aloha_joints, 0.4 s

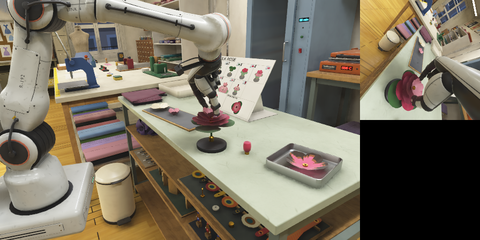R joints 8 14 93 18 88 -152, 625 72 153, 33 7 -94, -15 99 2, 37, tips 21 26 176, 21 106 178, 9 64 90, -14 60 80, -31 59 72. Torso joints 405. Base. Camera 364 -680 398, 19 92 -34, 97 -22 -6
[0.144, 0.237, 1.615, 0.320, 1.536, -2.651, 0.27, 0.021, 0.026, 0.176, 0.021, 0.106, 0.178, 0.009, 0.064, 0.090, -0.014, 0.060, 0.080, -0.031, 0.059, 0.072, 0.405, 0.000, 0.000, 0.000]

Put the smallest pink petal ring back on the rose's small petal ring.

[0.144, 0.240, 1.618, 0.324, 1.530, -2.653, 0.16, 0.022, 0.041, 0.174, 0.023, 0.093, 0.176, 0.009, 0.064, 0.090, -0.014, 0.060, 0.080, -0.030, 0.058, 0.073, 0.405, 0.000, 0.000, 0.000]
